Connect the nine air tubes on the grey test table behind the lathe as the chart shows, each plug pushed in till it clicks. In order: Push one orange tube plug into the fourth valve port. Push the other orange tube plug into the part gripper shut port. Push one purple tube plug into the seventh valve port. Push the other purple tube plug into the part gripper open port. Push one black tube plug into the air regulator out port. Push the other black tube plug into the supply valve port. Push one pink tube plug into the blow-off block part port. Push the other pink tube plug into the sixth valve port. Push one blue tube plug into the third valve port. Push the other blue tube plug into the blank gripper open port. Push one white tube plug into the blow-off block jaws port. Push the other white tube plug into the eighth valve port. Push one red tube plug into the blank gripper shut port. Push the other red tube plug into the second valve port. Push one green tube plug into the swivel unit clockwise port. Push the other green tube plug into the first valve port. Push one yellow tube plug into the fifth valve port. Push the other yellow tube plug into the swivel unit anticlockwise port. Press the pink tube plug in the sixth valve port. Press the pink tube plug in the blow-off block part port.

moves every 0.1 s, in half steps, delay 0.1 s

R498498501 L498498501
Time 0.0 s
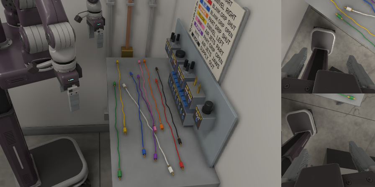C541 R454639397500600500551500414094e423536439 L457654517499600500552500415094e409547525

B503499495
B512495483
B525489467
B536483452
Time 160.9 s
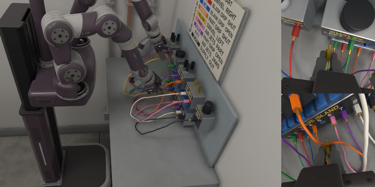C541 R546697482554578531502536407014e478593448 L548678529543590509520500402015e480571526

R549548524505496488500 L505510497502506495500
R534534516503498494500 L502506499
R522522511 L500504500
R512512505
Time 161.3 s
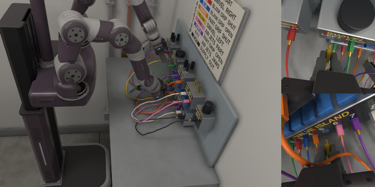C541 R555707486558573536507539408014e488605452 L549680529546588508516501401015e480573526

hold
hold
hold
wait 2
L496498502
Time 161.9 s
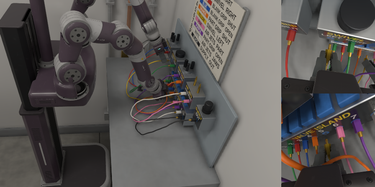C541 R557708487558573536507539408014e490607453 L550680529546588508517501401015e481574526

hold
hold
L497500499
R500498500
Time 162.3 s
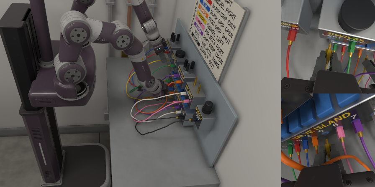C541 R557708487558573536507539408014e490607453 L549680529546588508517501401015e481574526

R504498498500498500500
R506498499499496498500 L500498500
R508498498501494497500 L504498500
R508498498 L507500501500502500500
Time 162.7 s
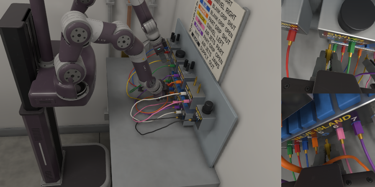C541 R558708487558573537509539408014e491607452 L550680529546588508517501401015e481574526

R506500499 L508500502
R507498501500498500500 L508498502
R510498502 L508496502
R510498502 L510496502
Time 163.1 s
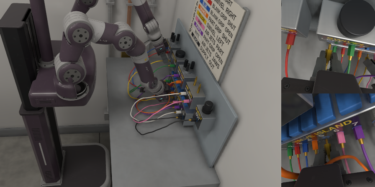C541 R560708487557573538511539409014e492607452 L552681529546588508516501401015e483574527

R510498502 L510498502
R510496502 L510498502
R513498502 L512498501
R515498503 L514498501
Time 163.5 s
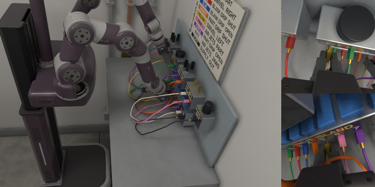C541 R561708487557573538511539409014e494608452 L554680530546588508516501401015e484574527

R517496502 L515498503
R517496502 L517498502
R520496503 L517498502
R524496503 L522496502499500498500
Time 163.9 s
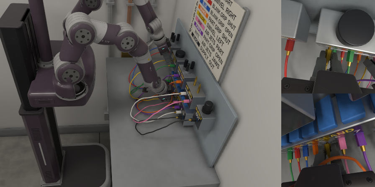C541 R563708487556573538511539409014e495608452 L555680530546589508516501401015e486575527

R528496505 L525496505
R531496506 L530496505
R530496505 L532496505
R532496505 L530496505
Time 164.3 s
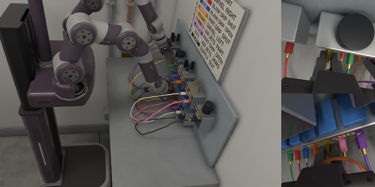C541 R564708487556574538510539409014e497608453 L556680530545589507516500401015e487575527

R539496504 L534496504
R510504502501500502500 L510504502500500500500
hold
hold
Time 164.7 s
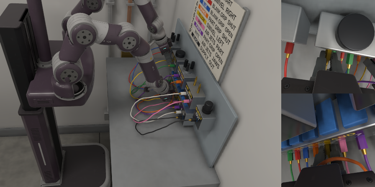C541 R564708487555574539511540409014e498608453 L556680530545589507516500401015e488576527

R510504502
hold
hold
R504502500499502498510 L507500501500500500510
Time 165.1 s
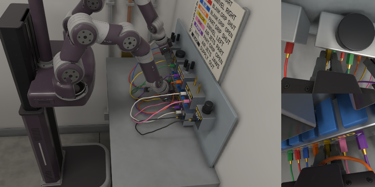C541 R564708487555574539511540409014e498608453 L556680530544589507516500401015e488575527

R501500497499502498506 L502498499500500500507
R495498496 L496494500
R486486491498500501508 L490484498500500500509
R476468485 L478466498
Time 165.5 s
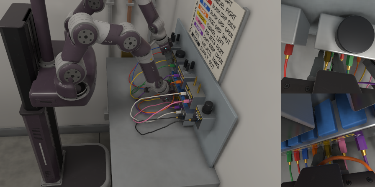C541 R564708487556574538510539409025e496608452 L557680530544589507516500401022e487575527

R466450475496502502500 L469450496499498498500
R456428469492504502500 L451436490501494497500
R450414466488504504500 L437430484501490497500
R447406465486504503500 L421434476501486497500
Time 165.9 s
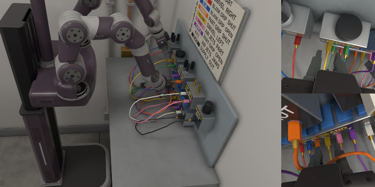C541 R557697482555576534509536407030e490598450 L550669529545589509518500402030e478568527

R447404465484506504500 L415440468501484497500
R448404462482506505500 L413446465503484496500
R450404457482506505500 L419452466500486496500
R452408449479508507500 L437464475501488497500
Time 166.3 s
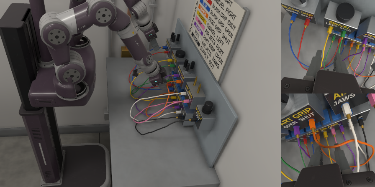C541 R546677474555580524504526403030e474581445 L533657523547587514529500404030e459559524

R456414439474508507500e444420480 L458478484500492500500e470494500
R461420432472510508500e452426483 L480490493e480496501
R468426431472510508500e458438484 Le492502502
R475446445477508508500e466462487 L499500498
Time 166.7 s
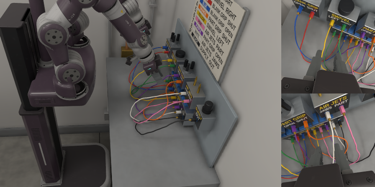C541 R537659461553585507497510400030e462565441 L525653520547587517533500406030e449556524

R482464462482506505500e478476493 Le502500499
R489480479
hold
hold
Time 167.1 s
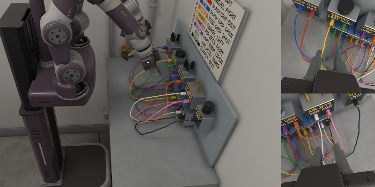C541 R534653454550586497494500400030e456559439 L525653520547587517533500406030e449556524

R500500500
R502500499500500500494
R510506497500498504500
R522514495500496509500
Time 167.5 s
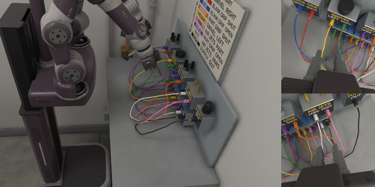C541 R535653454550587497494500400024e456559439 L525653520547587516533500406030e449556524

R544528490500492513500
R564542484500488513500
R578550481500484504500
R582552479501482493500
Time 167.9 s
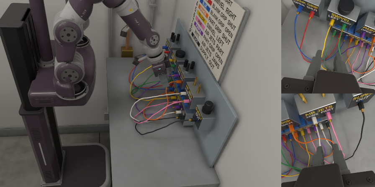C541 R545660452541591500501500400024e469560441 L525653520547587516533500406030e448556524

R574546481501484481500
R565540486503486471500
R554536491504490473500
R545534494503494480500
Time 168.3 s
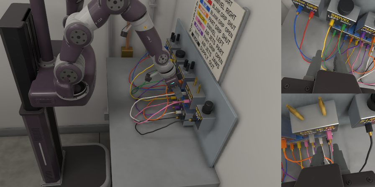C541 R560670449552585506512500401024e485567440 L525653520547587516533500406030e448556524

R538532498501498488500
R530530502
R518522504
R508514502
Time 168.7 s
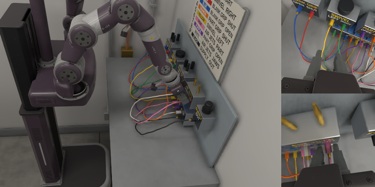C541 R568677449558581508514500401024e494574440 L526653520547587516533500406030e448556524

hold
R500500500
hold
R498498501500500500476
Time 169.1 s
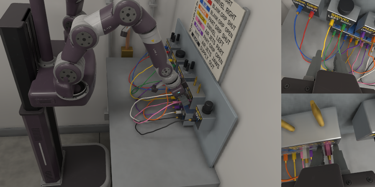C541 R569679449558581508514500401024e496576440 L525653520547587516533500406030e448556524

hold
hold
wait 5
R496496502
hold
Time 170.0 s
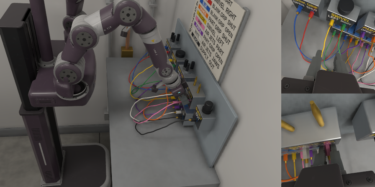C541 R569679449558581508514500401014e496576440 L525653520547587517533500406030e448556524

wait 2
R499496503
R505496504
R509496504
R514496504
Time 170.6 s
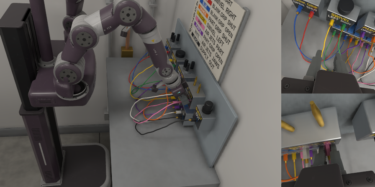C541 R569679449557582508513500401014e496576440 L525653520547587517533500406030e448556524

R519496506
R523496506
R526496506
R505502502500500500500
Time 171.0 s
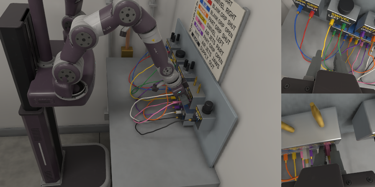C541 R569679449556583507513500401014e497577440 L524652520547587517533500406030e448556524

hold
hold
hold
hold
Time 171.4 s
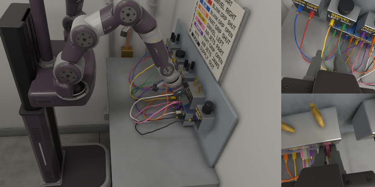C541 R569679449556583507513500401014e496576440 L525653520547587517533500406030e449556524

hold
R501502502500500500510
R498500501500500500507
R493496499
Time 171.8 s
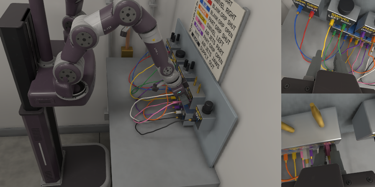C541 R569679449556583507513500401019e496576440 L525653520547587517533500406030e449556524

R492492498
hold
Re507492501 Le500502500
R496498502
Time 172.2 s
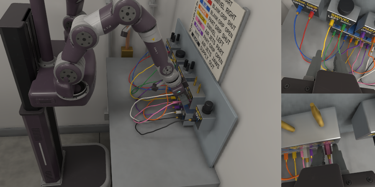C541 R568678449556583507513500401021e495575440 L525653520547587517533500406030e448556524

R496498502500500500509e510492502 Le500502500
R488482499
R475464495
R470456495498500501500
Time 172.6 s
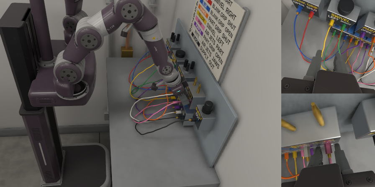C541 R568677449556583507513500401030e496573440 L526653520547587517533500406030e448556524

R472462499499500503500
R475470504
R478474505
R480474501499500503500
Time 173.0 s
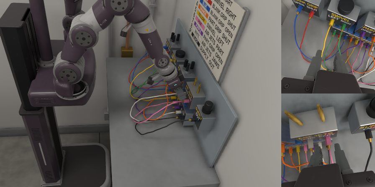C541 R562669448555583507513500401030e488567440 L525653520547587517533500406030e448556524

R478472501
R458460511500498504500
R435442523500498509500
R423432530498498510500
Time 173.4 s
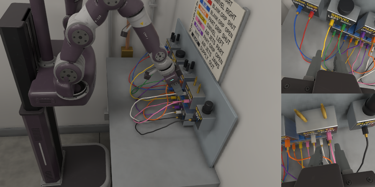C541 R557663449553584507513499401030e481563439 L526653520547587517533500406030e448556524

R423432530498498510500
R436446525499500507500
R456464519501500506500
R476482511
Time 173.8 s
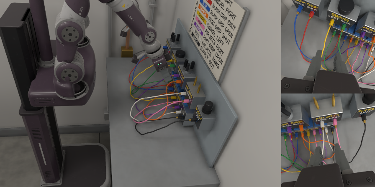C541 R542650454549587507514500401030e463556439 L525653520547587516533500406030e448556524

hold
R498498501
hold
hold
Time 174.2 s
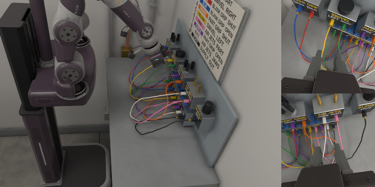C541 R539648456547588507514500401030e459555438 L525653520547587517533500406030e448556524

hold
hold
hold
hold
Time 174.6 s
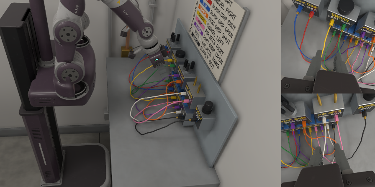C541 R539648456547588507514500401030e459555438 L525653520547587516533500406030e448556524

hold
hold
hold
hold
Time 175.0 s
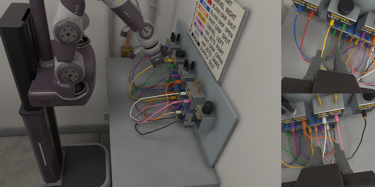C541 R539648456547588507514500401030e459555438 L525653520547587516533500406030e448556524

done
